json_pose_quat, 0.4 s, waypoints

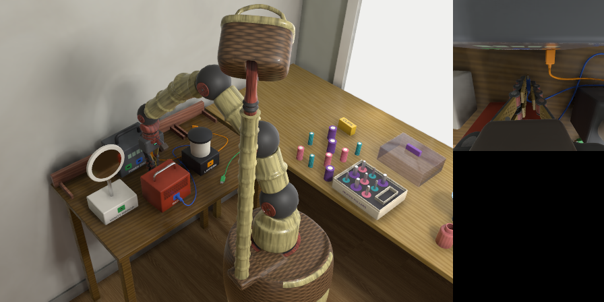R 602 162 819, 0 0 -100, 21 -98 0, 8. Base. Camera -783 827 2221, 61 -45 -65, -58 -81 2
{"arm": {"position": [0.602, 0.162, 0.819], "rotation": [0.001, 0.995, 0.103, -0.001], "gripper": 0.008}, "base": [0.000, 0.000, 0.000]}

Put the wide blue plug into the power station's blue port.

{"arm": {"position": [0.603, 0.158, 0.803], "rotation": [0.000, 0.999, 0.033, -0.002], "gripper": 0.000}}
